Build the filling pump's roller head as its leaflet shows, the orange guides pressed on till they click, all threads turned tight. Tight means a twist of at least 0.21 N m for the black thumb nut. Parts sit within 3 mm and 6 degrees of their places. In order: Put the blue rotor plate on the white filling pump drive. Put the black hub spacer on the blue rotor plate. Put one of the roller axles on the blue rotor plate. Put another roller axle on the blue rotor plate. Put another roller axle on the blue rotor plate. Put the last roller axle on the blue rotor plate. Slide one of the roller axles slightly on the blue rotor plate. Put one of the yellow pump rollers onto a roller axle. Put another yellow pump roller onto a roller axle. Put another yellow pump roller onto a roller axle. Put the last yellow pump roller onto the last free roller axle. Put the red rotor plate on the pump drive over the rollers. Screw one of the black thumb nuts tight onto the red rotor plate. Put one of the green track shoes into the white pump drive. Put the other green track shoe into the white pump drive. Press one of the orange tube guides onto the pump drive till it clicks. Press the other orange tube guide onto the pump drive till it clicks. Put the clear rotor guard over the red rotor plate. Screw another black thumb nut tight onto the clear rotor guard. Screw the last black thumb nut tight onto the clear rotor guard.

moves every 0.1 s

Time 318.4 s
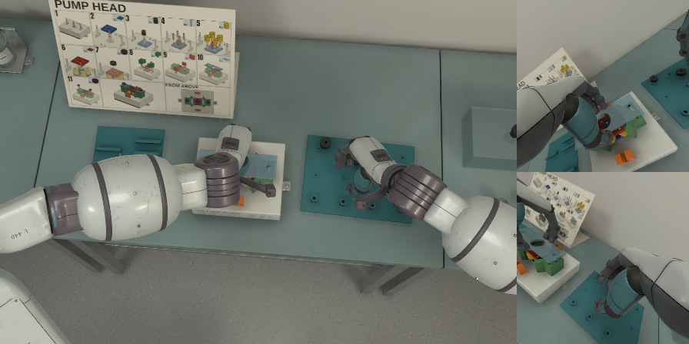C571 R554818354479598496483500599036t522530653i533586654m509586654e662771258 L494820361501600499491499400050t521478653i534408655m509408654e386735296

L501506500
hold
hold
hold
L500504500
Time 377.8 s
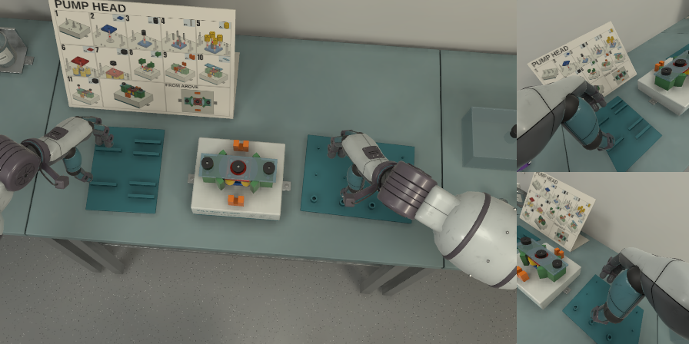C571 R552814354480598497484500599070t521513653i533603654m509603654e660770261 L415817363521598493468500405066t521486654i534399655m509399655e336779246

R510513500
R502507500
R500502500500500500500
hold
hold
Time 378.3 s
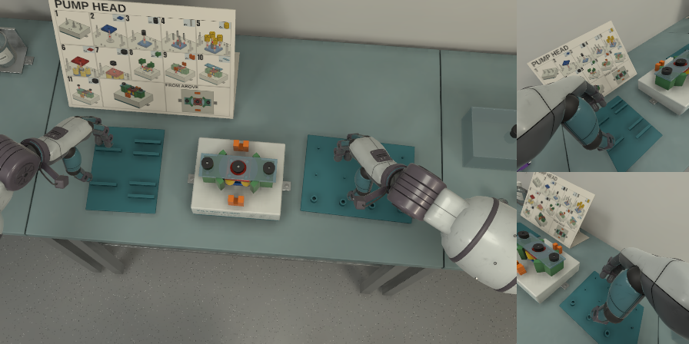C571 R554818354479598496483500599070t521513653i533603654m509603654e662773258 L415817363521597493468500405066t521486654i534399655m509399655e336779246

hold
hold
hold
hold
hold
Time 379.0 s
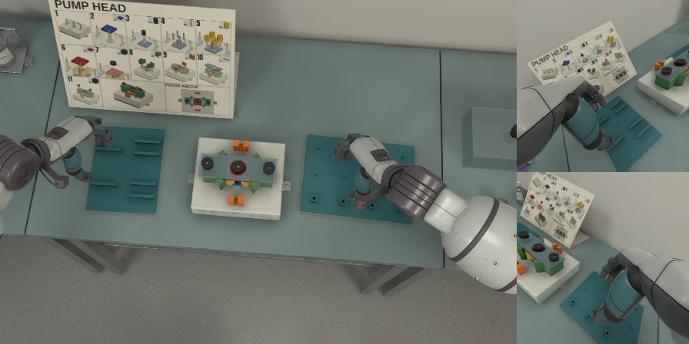C571 R554818354479598496483500599070t521513653i533603654m509603654e662773259 L415817363521598493468500405066t521486654i534399655m509399655e336779246

done
